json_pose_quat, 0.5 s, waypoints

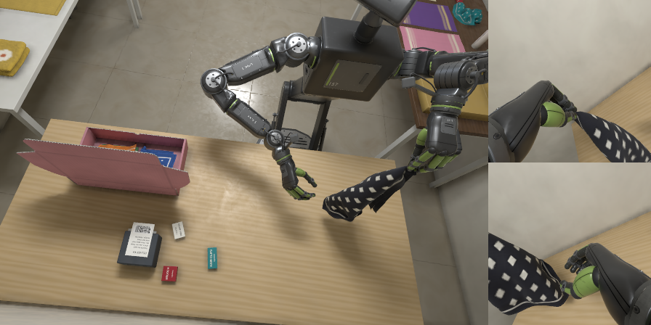R 502 -111 207, 27 90 -34, 96 -28 2, 24, tips 15 27 125, 21 66 125, 4 66 125, -12 67 122, -27 69 109. L 524 52 507, 34 -2 -94, -94 10 -34, 0, tips 15 -40 125, 21 -52 126, 4 -50 126, -13 -47 122, -27 -49 110. Base. Camera 841 -415 1082, -43 6 -90, -7 99 10
{"right": {"position": [0.502, -0.111, 0.207], "rotation": [0.340, -0.652, -0.496, -0.462], "gripper": 0.024, "thumb": [0.015, 0.027, 0.125], "index": [0.021, 0.066, 0.125], "middle": [0.004, 0.066, 0.125], "ring": [-0.012, 0.067, 0.122], "little": [-0.027, 0.069, 0.109]}, "left": {"position": [0.524, 0.052, 0.507], "rotation": [0.119, -0.659, 0.732, -0.122], "gripper": 0.000, "thumb": [0.015, -0.040, 0.125], "index": [0.021, -0.052, 0.126], "middle": [0.004, -0.050, 0.126], "ring": [-0.013, -0.047, 0.122], "little": [-0.027, -0.049, 0.110]}, "base": [0.000, 0.000, 0.000]}

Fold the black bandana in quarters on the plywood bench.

{"right": {"gripper": 0.025, "ring": [-0.013, 0.068, 0.122], "little": [-0.028, 0.069, 0.109]}, "left": {"thumb": [0.018, -0.064, 0.115], "index": [0.020, -0.039, 0.121], "middle": [0.005, -0.043, 0.123]}}
